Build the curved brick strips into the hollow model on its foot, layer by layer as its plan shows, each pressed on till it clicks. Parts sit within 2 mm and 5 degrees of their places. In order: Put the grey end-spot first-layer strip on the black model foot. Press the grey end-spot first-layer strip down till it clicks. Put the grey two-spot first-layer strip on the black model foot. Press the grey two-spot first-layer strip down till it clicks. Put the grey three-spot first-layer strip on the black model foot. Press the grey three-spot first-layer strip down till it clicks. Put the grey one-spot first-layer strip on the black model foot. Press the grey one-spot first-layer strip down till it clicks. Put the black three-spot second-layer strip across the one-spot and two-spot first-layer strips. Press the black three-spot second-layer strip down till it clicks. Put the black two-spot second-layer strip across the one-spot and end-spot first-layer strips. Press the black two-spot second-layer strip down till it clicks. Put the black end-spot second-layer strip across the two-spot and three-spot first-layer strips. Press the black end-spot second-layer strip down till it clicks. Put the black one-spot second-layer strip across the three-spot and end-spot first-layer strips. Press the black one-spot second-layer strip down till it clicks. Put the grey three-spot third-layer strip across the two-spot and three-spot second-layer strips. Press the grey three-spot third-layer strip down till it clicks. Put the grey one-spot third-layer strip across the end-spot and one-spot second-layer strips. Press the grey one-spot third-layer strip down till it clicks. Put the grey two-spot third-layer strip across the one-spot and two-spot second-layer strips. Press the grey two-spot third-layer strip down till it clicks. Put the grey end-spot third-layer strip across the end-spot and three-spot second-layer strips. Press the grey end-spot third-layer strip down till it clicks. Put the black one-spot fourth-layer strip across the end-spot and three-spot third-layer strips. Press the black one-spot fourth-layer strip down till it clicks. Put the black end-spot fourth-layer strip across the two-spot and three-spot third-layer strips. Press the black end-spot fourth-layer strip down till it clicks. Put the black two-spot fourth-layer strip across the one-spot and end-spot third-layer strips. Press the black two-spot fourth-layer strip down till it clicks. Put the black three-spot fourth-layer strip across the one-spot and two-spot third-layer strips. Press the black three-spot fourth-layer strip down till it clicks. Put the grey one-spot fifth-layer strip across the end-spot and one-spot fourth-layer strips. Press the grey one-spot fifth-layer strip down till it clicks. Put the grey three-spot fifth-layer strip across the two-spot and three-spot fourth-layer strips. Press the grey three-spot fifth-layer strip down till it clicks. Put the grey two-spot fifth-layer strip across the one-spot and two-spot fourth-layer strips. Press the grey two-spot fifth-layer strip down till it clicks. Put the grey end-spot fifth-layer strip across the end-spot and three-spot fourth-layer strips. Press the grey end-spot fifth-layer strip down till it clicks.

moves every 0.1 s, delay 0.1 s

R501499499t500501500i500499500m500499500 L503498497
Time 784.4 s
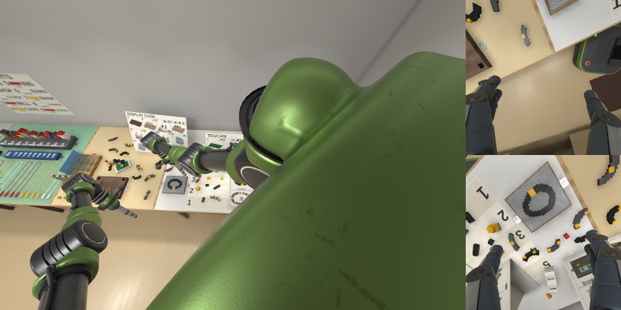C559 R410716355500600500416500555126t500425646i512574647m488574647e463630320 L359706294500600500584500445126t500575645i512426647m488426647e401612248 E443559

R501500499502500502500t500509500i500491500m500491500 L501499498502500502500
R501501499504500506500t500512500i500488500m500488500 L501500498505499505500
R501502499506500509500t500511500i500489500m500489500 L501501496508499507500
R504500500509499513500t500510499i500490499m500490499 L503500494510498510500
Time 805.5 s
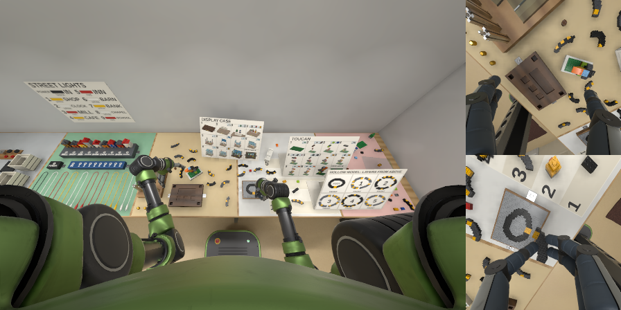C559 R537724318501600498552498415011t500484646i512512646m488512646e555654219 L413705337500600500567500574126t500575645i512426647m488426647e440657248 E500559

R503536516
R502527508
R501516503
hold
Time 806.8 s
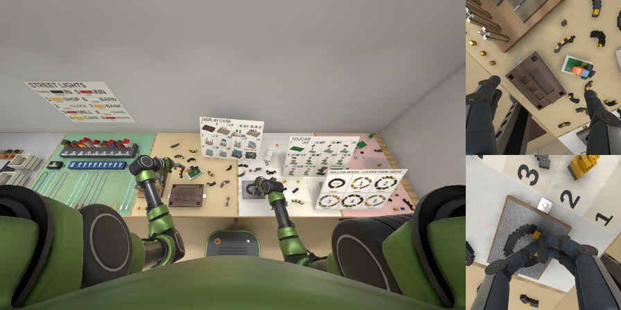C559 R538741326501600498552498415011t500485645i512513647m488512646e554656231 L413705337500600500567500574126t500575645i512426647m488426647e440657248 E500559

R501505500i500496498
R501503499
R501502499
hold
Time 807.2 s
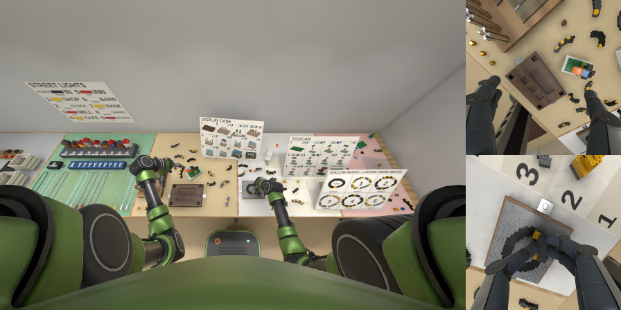C559 R539743326501600498552498415010t500485645i512512646m488512646e554656231 L413705337500600500567500574126t500575645i512426647m488426647e440657248 E500559

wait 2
Rt500502500i500498500m500498500
Rt500501500i500500501m500500501
Rt500498500i500502500m500502500
Rt500497500i500503500m500503500
Rt500496499i500504499m500504499
Rt500497500
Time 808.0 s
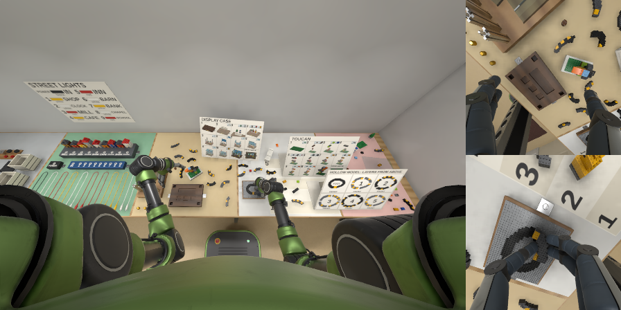C559 R539743326501600498552498415014t500482646i512514647m488514646e554656231 L413705337500600500567500574126t500575645i512426647m488426647e440657248 E500559

Rt500499500i500503500m500503500
Rm500503500
R500498499i500502501
R500496499
R500493499i500501500m500501501
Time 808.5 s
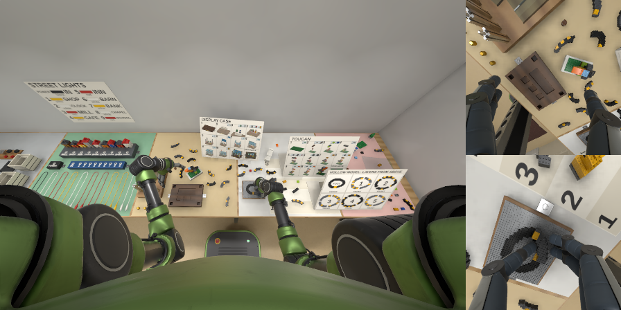C559 R539743326501600498552498415020t500480646i512518646m488518646e554656231 L413705337500600500567500574126t500575645i512426647m488426647e440657248 E500559

R500491499
R499491500
R498493502
R497496503
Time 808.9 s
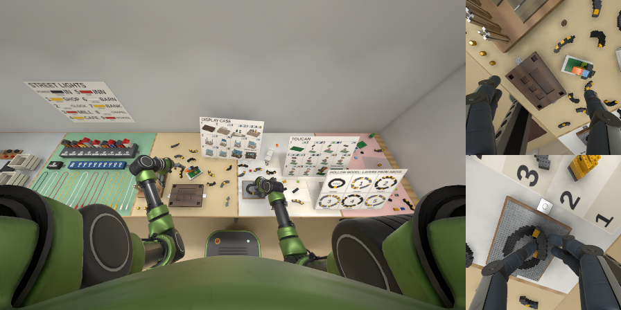C559 R539741326501600498552498415021t500480646i512518646m488519647e554656231 L413705337500600500567500574126t500575645i512426647m488426647e440657248 E500559

hold
hold
hold
hold
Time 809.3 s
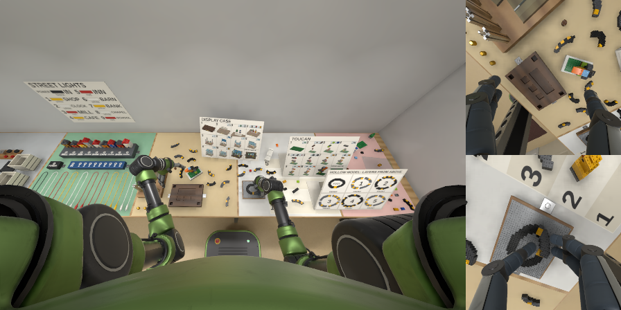C559 R538740327502600498552498415021t500480646i512518646m488519647e554656231 L413705337500600500567500574126t500575645i512426647m488426647e440657248 E500559

R497499504
R494499508
R492500510
R493501508
R496504505
